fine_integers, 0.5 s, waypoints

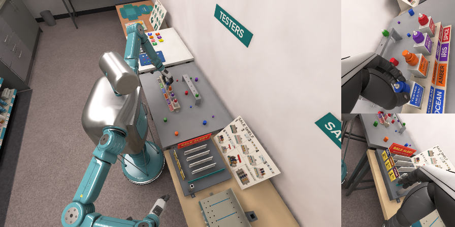R 280 -484 188, 0 0 -100, 50 86 0, 96, tips 15 -12 123, 21 106 124, 4 106 125. L 272 490 96, 0 0 -100, -94 35 0, 19, tips 16 -29 124, 24 -64 125, 6 -64 125. Base. Camera 355 -535 1114, -4 56 -83, 100 4 -2
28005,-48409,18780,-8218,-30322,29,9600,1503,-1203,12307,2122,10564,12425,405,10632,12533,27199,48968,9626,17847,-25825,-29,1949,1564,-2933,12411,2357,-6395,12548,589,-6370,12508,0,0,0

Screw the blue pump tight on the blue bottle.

28029,-48396,18826,-8237,-30314,1,9600,1500,-1198,12309,2123,10561,12426,403,10631,12534,27155,49010,9655,13755,-28232,-27,458,1578,-4070,12187,2260,-5704,12343,567,-5680,12245,-52,40,3
